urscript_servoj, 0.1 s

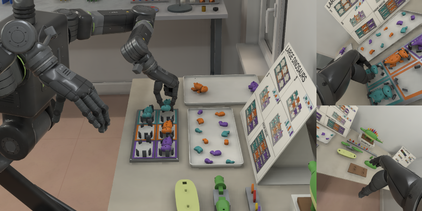R joints 105 90 -58 121 -87 94 -149, 356 -398 312, 0 0 -100, 100 0 0, 96, tips 15 -12 123, 21 106 124, 4 106 125, -13 107 122, -28 104 102. L joints 82 52 -88 135 42 -91 93, 411 177 67, 0 0 -100, -98 -18 0, 8, tips 15 -29 124, 16 -58 126, 6 -45 63, -11 -43 56, -22 -42 51. Torso joints 239. Base. Camera 779 -1266 827, -24 86 -46, 97 25 -4
servoj([1.8316, 1.5734, -1.0152, 2.1124, -1.5257, 1.6395, -2.5996]) # right
rq_move(0) # right
set_thumb([0.015, -0.012, 0.123]) # right
set_index([0.021, 0.106, 0.124]) # right
set_middle([0.004, 0.106, 0.125]) # right
set_ring([-0.013, 0.107, 0.122]) # right
set_little([-0.028, 0.104, 0.102]) # right
servoj([1.4378, 0.9146, -1.5416, 2.3557, 0.7269, -1.5957, 1.6209]) # left
rq_move(234) # left
set_thumb([0.015, -0.029, 0.124]) # left
set_index([0.016, -0.058, 0.126]) # left
set_middle([0.006, -0.045, 0.063]) # left
set_ring([-0.011, -0.043, 0.056]) # left
set_little([-0.022, -0.042, 0.051]) # left
set_torso([0.239])
set_base([0.000, 0.000, 0.0000])

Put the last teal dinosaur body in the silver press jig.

servoj([1.4293, 0.9056, -1.5508, 2.3520, 0.7016, -1.6053, 1.6329]) # left
rq_move(255) # left
set_thumb([0.017, -0.042, 0.121]) # left
set_index([0.018, -0.045, 0.122]) # left
set_base([0.000, 0.000, -0.0001])
